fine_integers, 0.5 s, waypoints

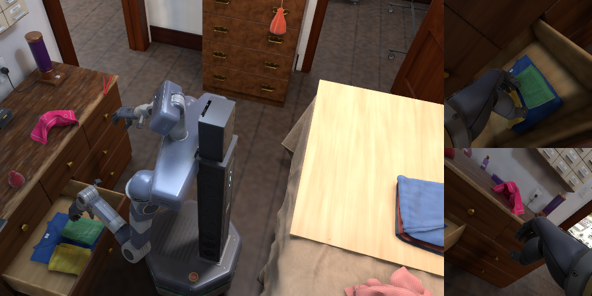R 452 -230 443, 42 4 -91, 90 8 42, 29, tips 15 25 124, 21 69 125, 4 69 125, -13 69 122, -28 71 110. L 467 163 205, -16 0 -99, -99 -2 16, 50, tips 15 -15 125, 21 -79 126, 4 -80 126, -12 -80 121, -28 -82 110. Base. Camera -373 860 1749, 18 -64 -75, -95 -30 4
45210,-23001,44268,18933,20752,4604,2902,1524,2477,12414,2087,6869,12520,394,6888,12511,-1270,6937,12175,-2793,7100,10960,46739,16273,20539,21514,-21186,-1723,4987,1470,-1464,12465,2112,-7917,12589,385,-7985,12560,-1244,-7960,12148,-2759,-8167,10952,0,0,0

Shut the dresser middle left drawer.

45241,-23016,44328,18960,20762,4679,2779,1540,2472,12412,2083,6831,12516,398,6861,12507,-1267,6910,12170,-2781,6963,10962,42617,16332,24708,21455,-21110,-1974,3270,1512,-2429,12380,2108,-7040,12502,389,-7285,12522,-1243,-7066,12150,-2759,-7446,10950,29,34,-9
